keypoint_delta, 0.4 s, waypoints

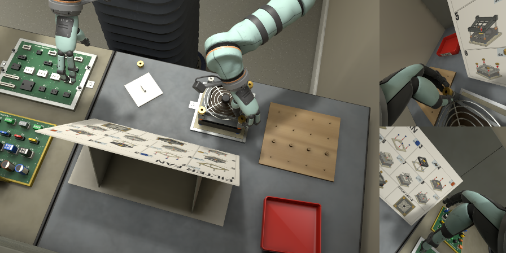R -253 689 457, 0 100 0, -25 0 -97, 81, tips 13 -10 103, 18 89 104, 3 90 105. L 131 833 378, -1 100 0, -72 0 69, 15, tips 11 -24 105, 20 -52 105, 5 -52 105. Base. Camera 933, 0 92 39, 100 0 0

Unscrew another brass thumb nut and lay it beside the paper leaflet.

R501499501499501500499501500 L500500501528500519474500485t501502500i500497501m500496500 B500500500
